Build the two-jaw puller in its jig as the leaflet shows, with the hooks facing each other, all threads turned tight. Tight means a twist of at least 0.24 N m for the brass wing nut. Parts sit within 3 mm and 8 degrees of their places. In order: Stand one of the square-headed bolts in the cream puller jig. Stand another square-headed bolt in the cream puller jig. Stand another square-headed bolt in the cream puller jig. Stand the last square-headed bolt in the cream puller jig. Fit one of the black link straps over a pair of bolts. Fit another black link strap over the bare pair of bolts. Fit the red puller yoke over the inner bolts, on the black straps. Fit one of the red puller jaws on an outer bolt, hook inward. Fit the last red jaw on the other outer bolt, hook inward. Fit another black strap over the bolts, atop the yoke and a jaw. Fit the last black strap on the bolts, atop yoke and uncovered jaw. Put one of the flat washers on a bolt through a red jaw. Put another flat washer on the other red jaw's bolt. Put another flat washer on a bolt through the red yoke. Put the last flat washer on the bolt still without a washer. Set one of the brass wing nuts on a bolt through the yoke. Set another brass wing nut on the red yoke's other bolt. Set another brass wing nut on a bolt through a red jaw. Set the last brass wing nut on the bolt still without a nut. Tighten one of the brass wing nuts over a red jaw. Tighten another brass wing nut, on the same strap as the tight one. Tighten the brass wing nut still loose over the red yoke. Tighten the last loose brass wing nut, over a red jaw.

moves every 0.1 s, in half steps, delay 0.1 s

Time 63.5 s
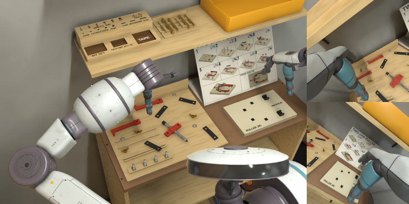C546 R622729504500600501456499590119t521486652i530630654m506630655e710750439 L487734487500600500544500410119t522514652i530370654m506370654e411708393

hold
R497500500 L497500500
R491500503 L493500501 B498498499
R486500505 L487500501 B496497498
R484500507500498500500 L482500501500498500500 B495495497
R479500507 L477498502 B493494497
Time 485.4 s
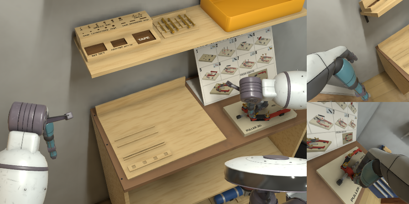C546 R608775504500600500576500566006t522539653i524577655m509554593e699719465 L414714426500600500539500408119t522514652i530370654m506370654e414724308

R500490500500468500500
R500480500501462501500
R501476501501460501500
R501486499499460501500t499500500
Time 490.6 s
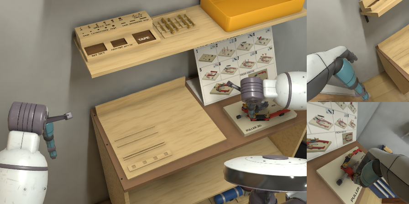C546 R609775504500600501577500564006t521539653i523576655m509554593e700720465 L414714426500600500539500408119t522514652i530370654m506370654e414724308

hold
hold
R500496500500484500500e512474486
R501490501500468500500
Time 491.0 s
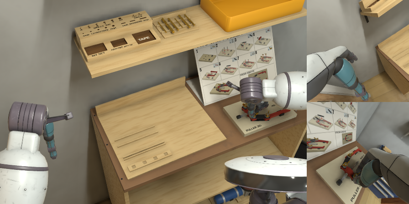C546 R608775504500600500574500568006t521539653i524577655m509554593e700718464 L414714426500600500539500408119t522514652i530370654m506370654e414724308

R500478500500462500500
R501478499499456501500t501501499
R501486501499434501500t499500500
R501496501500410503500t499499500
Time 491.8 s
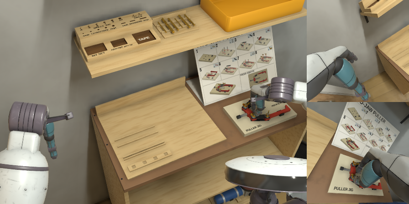C546 R608771504502600500467501594006t522539653i524577655m509554593e724726442 L414714426500600500539500408119t522514652i530370654m506370654e414724308

R500500500499418504500
R501500501499420504500
R501500501499422504500
R501500501499422504500
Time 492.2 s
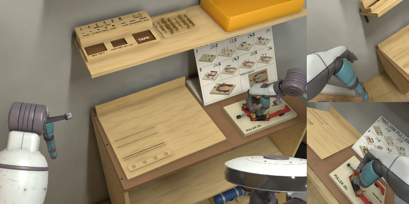C546 R608771504502600501424501565006t521539653i524577655m509554593e729730436 L414714426500600500539500408119t522514652i530370654m506370654e414724308

R501500501499422504500e493496507
R500500503497422503500
R499500501496420501500
R500502500496416501500e462486547 Le501500499
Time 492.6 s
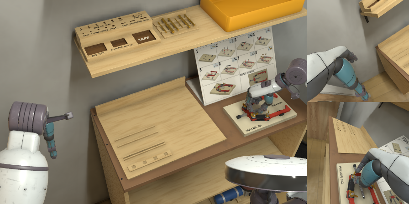C546 R609771504501600501401500511006t521539653i524577655m509554593e726729440 L414714426500600500539500408119t522514652i530370654m506370654e414723308

R499502501496410501500
R499498501497402500500
R497500500497394500500e425482578
R497502500497392497500
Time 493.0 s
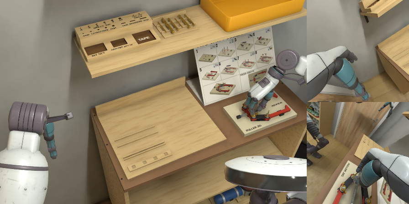C546 R609771504499600502424500435006t521539653i524577655m509554593e714726453 L414714426500600500539500408119t522514652i530370654m506370654e414723308

R497500500497396497500e415482574
R496512499497430497500
R499522499
R501522499
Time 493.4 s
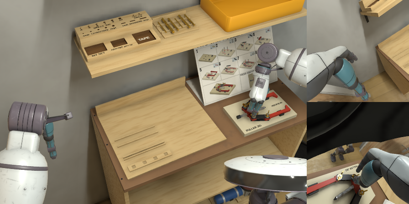C546 R608774504499600500456500410006t521539653i524577655m509554593e703725463 L413714426500600500539500408119t522514652i530370654m506370654e414723307

R501512499499504499500
R500506500499538499500
R500502500500580497500e562508451
R503498500501602499500
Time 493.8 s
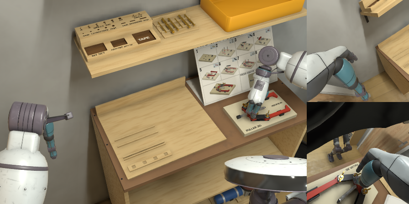C546 R608775504502600500425501433006t521539653i524577655m509554593e709726459 L413714426500600500539500408119t522514652i530370654m506370654e414723307

R504496499501606501500
R501498499503602503500e572514422
R500498500503598503500 Le499506501
R500498500503590503500t501500500i500499499
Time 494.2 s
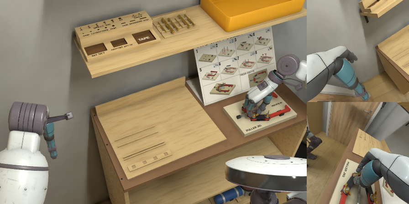C546 R609775504502600500400502493007t521539653i524578655m509554593e723729444 L414713426500600500539500408119t522514652i530370654m506370654e414723307

R501500499501582504500
R500498500503578503500i500498499
R500498500503576503500
R499498499503576500500e512498480
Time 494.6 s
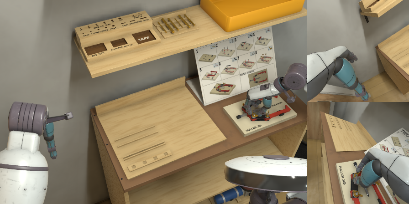C546 R609775504500600499417501556007t521538653i524577654m509554593e729731436 L414714426500600500539500408119t522514652i530370654m506370654e414724308

R499498499503576500500t501501500
R499498499503578500500i500499500
R501502499503578500500
R500500500501580499500t502501500i500499501e473478538 Le501500501
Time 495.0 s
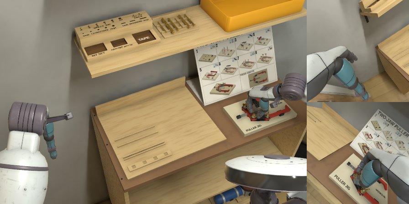C546 R609775504499600499454500589007t521539653i524577655m509554593e728730437 L414714426500600500539500408119t522514652i530370654m506370654e414723307

R497500500501586499500
R497498500503592497500
R497500500501600496500e425460584
R497500500500604494500e405450592
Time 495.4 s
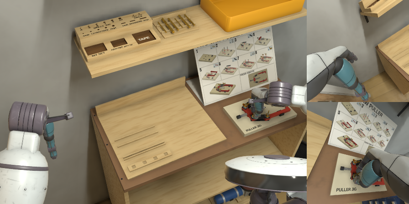C546 R609776504498600500519501598006t521539653i524577655m509554593e717724450 L414714426500600500539500408119t522514652i530370654m506370654e414723308

R499498501500604494500e401446585
R499498501500598494500i499500499
R499498501500564494500
R499498501500526494500i500501499
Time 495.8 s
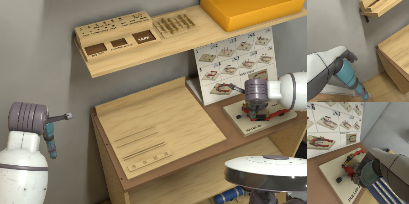C546 R608775504499600500576500565006t521538653i524576655m509554593e701717464 L413714426500600500539500408119t522514652i530370654m506370654e414723308

Ri500501500
R501500499t502502499
R500500500499498499500t501502499
R500496500500486500500
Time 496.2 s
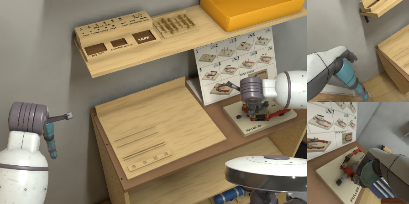C546 R608775504500600500575500566006t522539653i524577655m509554593e699716465 L414714426500600500539500408119t522514652i530370654m506370654e414723308

R500490500500470500500
R500482500500462500500t501502500e532498475
R500478500499458501500t500501500e537498469
R500484500500438503500t499499500e559516451
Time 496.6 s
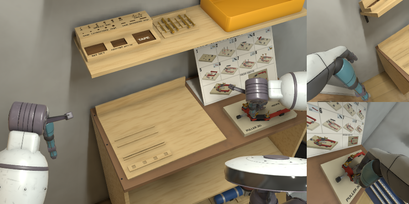C546 R608771504501600500552500585005t522540653i524577655m509554593e705716460 L414714426500600500539500408119t522514652i530370654m506370654e414723308

R503494500500412503500e579532429
R504500499500402503500
R504500499500402503500
R503502500500406503500
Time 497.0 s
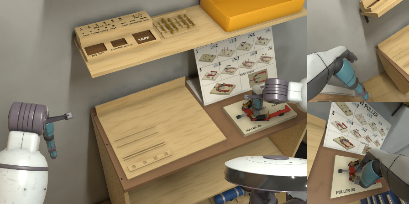C546 R609771504502600500492501600006t521539653i524577655m509554593e721724446 L414714426500600500539500408119t522514652i530370654m506370654e414724308

R501500501500414506500
R500500500498418507500
R501500501499422504500
R501500501499424504500e512506480
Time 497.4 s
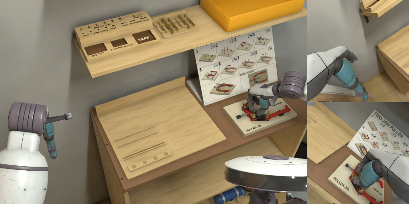C546 R609771504502600501430501572006t521539653i524577655m509554593e729730436 L414714426500600500539500408119t522514652i530370654m506370654e414724308

R500500503499424504500
R500500503499424504500
R500502500497422503500
R499500501497420503500e475486532 Le501500499
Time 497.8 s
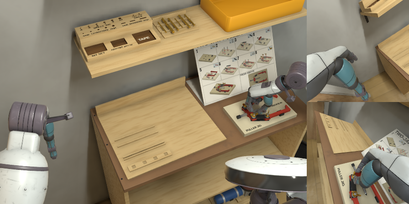C546 R609771504501600501404500529006t521539653i524577655m509554593e728729437 L414714426500600500539500408119t522514652i530370654m506370654e414723307

R499500501497416500500
R499498501497412500500
R499500499497404500500
R499500501497396500500e428476575
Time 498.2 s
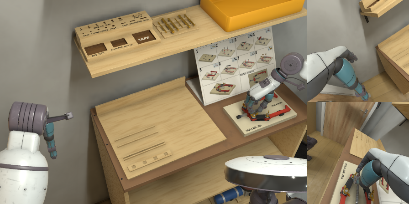C546 R609771504500600502407500464006t521539653i524577655m509554593e719727448 L414714426500600500539500408119t522514652i530370654m506370654e414723307

R497500500496392499500 Le499506501
R497500500497392497500
R497510500497422497500
R497522500497466497500
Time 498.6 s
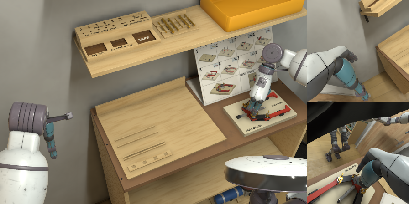C546 R608772504498600501453500412006t521539653i524577655m509554593e704723462 L413714426500600500539500408119t522514652i530370654m506370654e414724308

R501524499
R501514499
R500506500500532497500e519500482
R499502499500574497500
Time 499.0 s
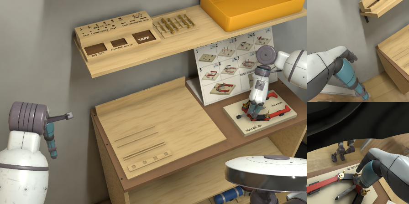C546 R608776504501600500442501419006t521539653i524577655m509554593e705724462 L413714426500600500539500408119t522514652i530370654m506370654e414724308

R501500499500598500500e576510432 Le500502500
R504498499501606501500
R503496500501604501500
R501498499503598503500t501500501
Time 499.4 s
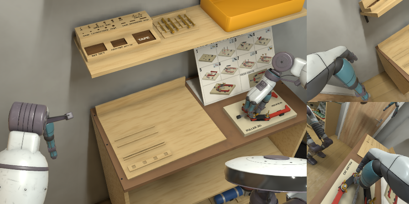C546 R609776504502600499402502481007t521539653i524578655m509554593e719727448 L414714426500600500539500408119t522514652i530370654m506370654e414724308

R500498500503590503500e553512432
R500498500503584503500
R500498500503578503500
R501500499503576503500i500499500
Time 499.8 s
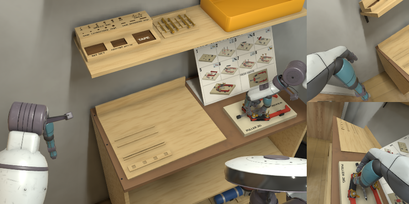C546 R609775504501600499406502534007t521538654i524578655m509554593e728729437 L414714426500600500539500408119t522514652i530370654m506370654e414724308

R500498500503576503500t502502500
R499498499503576500500
R500500500503578500500
R500498500503578500500t501502499
